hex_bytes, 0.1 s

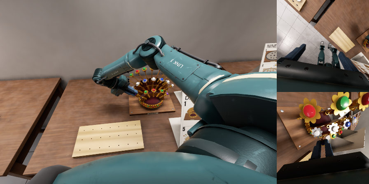R -23 477 459, 77 64 8, 63 -77 7, 14. L -409 157 143, 0 100 0, 81 0 58, 110. Base. Head -36 46. Camera 641, 0 72 70, 100 0 0

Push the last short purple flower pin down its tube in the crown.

8037F284C7D88007FCFFF800800800800800800000800800800800800
